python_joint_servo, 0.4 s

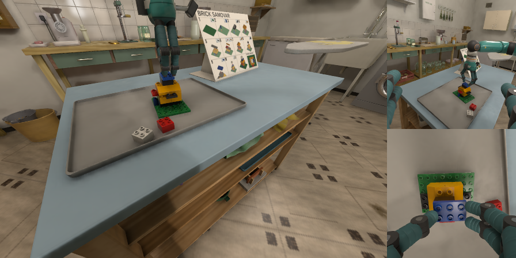R joints 81 77 -57 109 -89 89 73, 470 -276 900, 0 2 -100, -93 37 1, 34, tips 0 -26 145, 12 25 147, -12 25 146. L joints 21 52 31 141 -72 55 -104, 378 175 1136, 46 -89 -7, -89 -46 4, 126, tips 0 75 145, 12 -74 147, -12 -74 147. Torso joints 432. Base. Head -46 38. Camera 163 -62 980, 55 -57 -61, -72 -70 0
right.servo_j([1.417, 1.340, -0.990, 1.908, -1.553, 1.558, 1.280])
right.gripper.move(0.034)
right.move_thumb(0.000, -0.026, 0.145)
right.move_index(0.012, 0.025, 0.147)
right.move_middle(-0.012, 0.025, 0.146)
left.servo_j([0.366, 0.914, 0.536, 2.457, -1.261, 0.951, -1.810])
left.gripper.move(0.126)
left.move_thumb(0.000, 0.075, 0.145)
left.move_index(0.012, -0.074, 0.147)
left.move_middle(-0.012, -0.074, 0.147)
torso.move(0.432)
base.move(0.000, 0.000, 0.000)
head.move(-0.801, 0.662)

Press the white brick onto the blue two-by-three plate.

right.servo_j([1.450, 1.293, -0.990, 1.984, -1.554, 1.597, 1.248])
right.move_thumb(0.000, -0.027, 0.145)
right.move_index(0.012, 0.026, 0.147)
right.move_middle(-0.012, 0.025, 0.147)
left.servo_j([0.366, 0.913, 0.535, 2.456, -1.261, 0.952, -1.811])
